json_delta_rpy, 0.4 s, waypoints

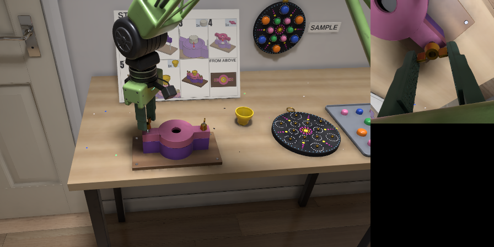R 797 147 102, -1 -1 -100, -51 86 0, 37. Base. Camera 216 464 605, 63 -48 -60, -59 -81 3

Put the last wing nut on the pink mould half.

{"arm": {"position": {"x": -0.2, "y": -0.1, "z": -10.4}, "rotation": {"roll": 0.0, "pitch": 0.1, "yaw": -5.0}, "grip": 0.00}}
